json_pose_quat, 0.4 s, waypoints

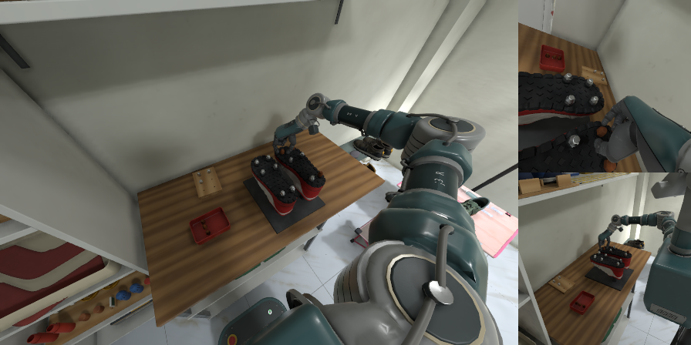R 538 -400 193, -2 1 -100, 64 77 -1, 15, tips 14 26 124, 15 68 125, 6 43 74, -10 40 66, -21 39 59. Base. Head -30 49. Camera 119 -45 680, 57 -33 -76, -50 -87 0
{"arm": {"position": [0.538, -0.400, 0.193], "rotation": [0.012, -0.342, -0.940, -0.002], "gripper": 0.015, "thumb": [0.014, 0.026, 0.124], "index": [0.015, 0.068, 0.125], "middle": [0.006, 0.043, 0.074], "ring": [-0.010, 0.040, 0.066], "little": [-0.021, 0.039, 0.059]}, "base": [0.000, 0.000, 0.000], "head": [-0.525, 0.855]}

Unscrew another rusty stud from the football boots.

{"arm": {"position": [0.540, -0.399, 0.192], "rotation": [0.006, -0.349, -0.937, -0.002], "thumb": [0.015, 0.026, 0.124]}}
